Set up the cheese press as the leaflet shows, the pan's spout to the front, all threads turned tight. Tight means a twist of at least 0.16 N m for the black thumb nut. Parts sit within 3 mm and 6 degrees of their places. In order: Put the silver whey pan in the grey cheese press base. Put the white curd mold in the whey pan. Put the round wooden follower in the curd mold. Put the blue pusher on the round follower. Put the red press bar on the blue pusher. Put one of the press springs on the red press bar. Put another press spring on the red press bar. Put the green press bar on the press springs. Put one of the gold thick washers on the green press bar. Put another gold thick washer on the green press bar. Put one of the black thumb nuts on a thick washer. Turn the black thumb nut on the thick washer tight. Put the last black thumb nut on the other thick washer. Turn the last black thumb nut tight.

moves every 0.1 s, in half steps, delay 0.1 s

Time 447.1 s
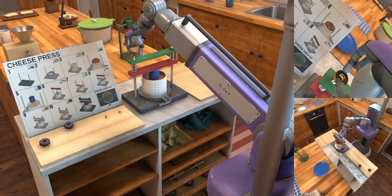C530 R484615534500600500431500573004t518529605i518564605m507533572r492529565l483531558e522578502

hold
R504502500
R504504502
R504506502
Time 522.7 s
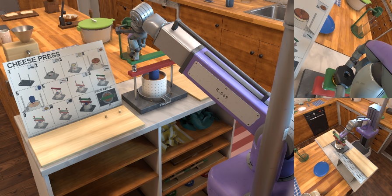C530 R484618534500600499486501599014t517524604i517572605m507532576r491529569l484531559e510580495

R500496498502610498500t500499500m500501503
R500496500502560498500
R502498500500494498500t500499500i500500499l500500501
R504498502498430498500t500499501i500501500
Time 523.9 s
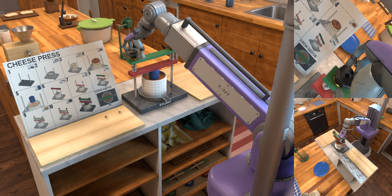C530 R484619534501600500420501560023t516518606i517578605m507535584r491530574l483531564e523580505

R502496504498392504500t501504498
R502496502498438504500t501505499i501495500
Rt500502500i500499500r500499499l500500501
Rt500504499i501496498m500500497r500499496l501499498
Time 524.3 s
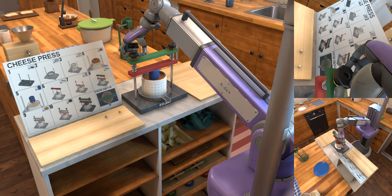C530 R483618534500600500400500494017t517522604i517574605m507536587r491532579l482533570e525579522

Rt500506498i501493497m500498496l501499496
R502498500500508500500t500507498m500498496r500499496l502499496
R504498500500550498500t500507498i501492497m500498496r500499496l502499496
R504500498500596498500t500507498m500498496r500499496l501499496
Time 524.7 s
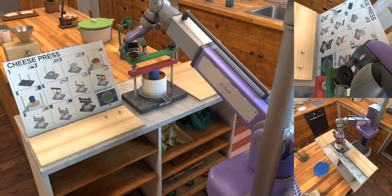C530 R483618534500600500400500494015t517524604i517573605m507534583r492531575l483532566e525580522

R504498498502626500500m500499496r500499496l501499496
R504498498502632500500i501492498m500499496r500499496l501499496
R504498498502634500500m500499496r500499496l501500497
R502498498502636500500m500499496r500499496l500500497
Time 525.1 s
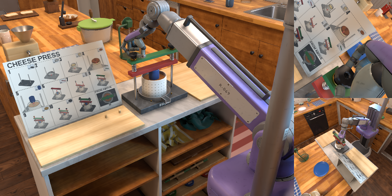C530 R484619534501600499421501561014t516524604i517573604m507533578r492529571l484530561e523580505

R502498498502634500500m500499496r500499496
R502498498502636498500t501505499i501494498
R502498498502634498500t500502500i500498500m500500501r500500501l500500501
R500498498502628498500t499500500i500501500m500501503
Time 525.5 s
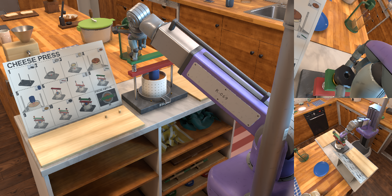C530 R484619534499600499498501600013t517524604i517573605m507531574r492528567l483530558e507580494

R502498500502586498500t500499500r500501502
R502498500500532498500t500499500i500501500
R504498500500460498500
R504498502498404498500t500497501i499503499
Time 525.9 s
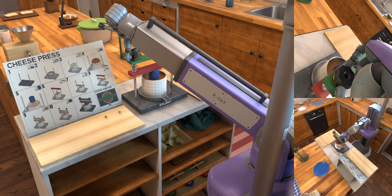C530 R483619533499600500554500584016t516523604i517574605m507532577r492529569l483530559e492579496

R506498501500374500500t500496501i499504499
R504498502500366500500t500497501
R504498502500366502500t500498501i500501500m500500502r500500502l500500502
R502498502500364502500m500502506r500501503l500500504
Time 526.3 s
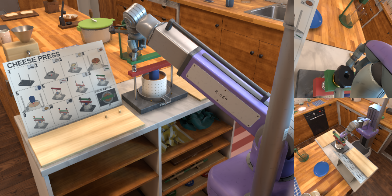C530 R484619534501600499485501599021t516519606i516578604m507532577r492529570l483530559e509580494

R502498502500364504500i500499501m500503507r500500504l499501507
R502496502500364504500t501502499m499504508r499502507l499502510
R502496504498366502500t501504498i500496501
R502496504498372502500t501504498i501495500
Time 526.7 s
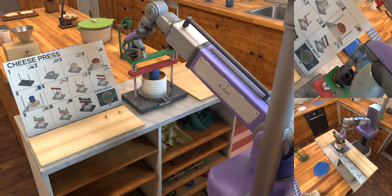C530 R483619534501600500414501550023t516519606i516578605m507535584r492530575l482531566e524580507

R502498504498412502500t501504499i501495500m500500501
Rt499500500i501495500
Rt500502499i500498499r500500499l500501500
R502498500498506502500t500504499i500495498m500499498r500499497l501500498
